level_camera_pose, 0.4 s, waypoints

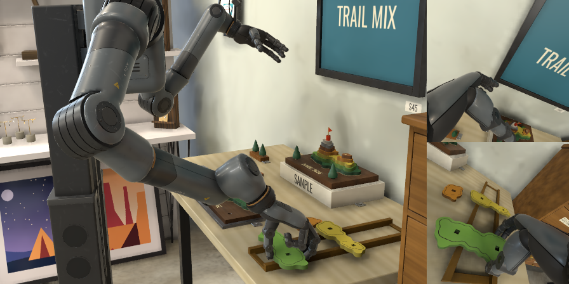R 149 535 997, 2 100 2, 100 -2 5, 60, tips 16 7 124, 27 82 125, 6 85 124, -13 40 64. L 188 161 1671, 51 54 -67, -71 -17 -68, 96, tips 17 13 122, 29 -106 123, 6 -107 125, -18 -107 121. Base. Camera 566, -1 27 96, 100 3 0
R537634499502600502600498505060t500500500i500500500m500500500r500500500 L547540668551554433429483432096t500500500i500500500m500500500r500500500 B500500500

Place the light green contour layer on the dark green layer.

R537633499501600502600498506045t503528497i499482498m500487498r500500496
